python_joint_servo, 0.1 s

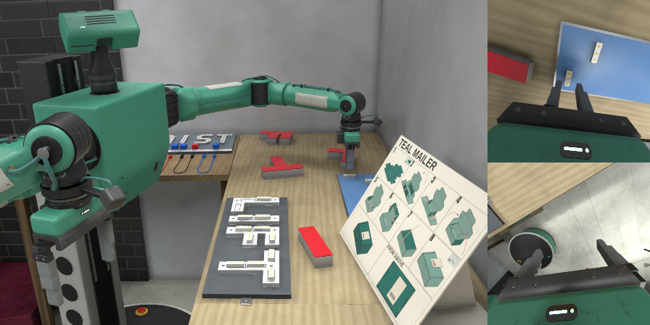R joints -24 87 50 109 97 -116 19, 405 -562 223, 0 0 -100, 0 -100 0, 110. L joints 89 59 -90 79 90 -89 36, 650 469 55, 0 -1 -100, 27 -96 0, 28. Torso joints 517. Base. Camera 862 -1034 606, -35 87 -34, 93 35 -4
right.servo_j([-0.418, 1.526, 0.880, 1.900, 1.687, -2.019, 0.328])
right.gripper.move(0.110)
left.servo_j([1.545, 1.026, -1.562, 1.384, 1.566, -1.554, 0.635])
left.gripper.move(0.028)
torso.move(0.517)
base.move(0.000, 0.000, 0.000)

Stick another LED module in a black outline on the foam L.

left.servo_j([1.526, 1.021, -1.564, 1.371, 1.554, -1.532, 0.627])
